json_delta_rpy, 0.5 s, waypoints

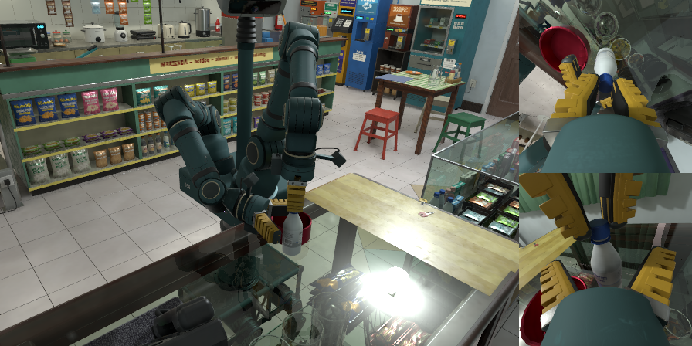R 307 520 93, -40 91 -9, 92 40 0, 87. L 304 525 150, 0 0 -100, 72 69 0, 16. Camera 862 1005 575, -61 -66 -44, -74 67 4

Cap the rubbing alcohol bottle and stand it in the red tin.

{"right": {"position": {"x": -2.3, "y": 5.3, "z": 0.4}, "rotation": {"roll": 0.1, "pitch": 0.0, "yaw": -0.3}, "grip": 0.28}, "left": {"position": {"x": 0.0, "y": -0.6, "z": 0.8}, "rotation": {"roll": -0.1, "pitch": 0.0, "yaw": 0.0}, "grip": 0.09}}
